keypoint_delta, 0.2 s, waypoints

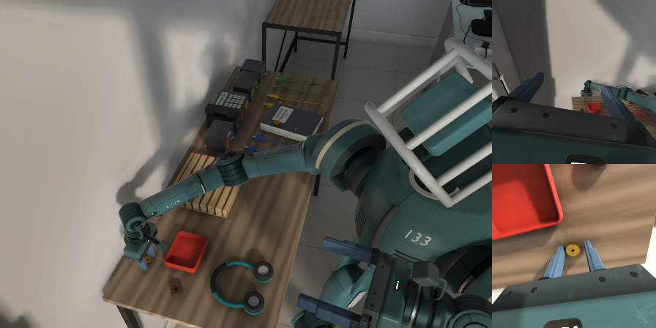R -320 1094 684, 0 100 0, -30 0 -96, 38. L 98 555 323, -90 7 42, 43 17 89, 110. Base. Camera 1112, -1 71 70, 100 2 0

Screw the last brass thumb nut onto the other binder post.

R501504500499499499498499499 L500500500 B500500500
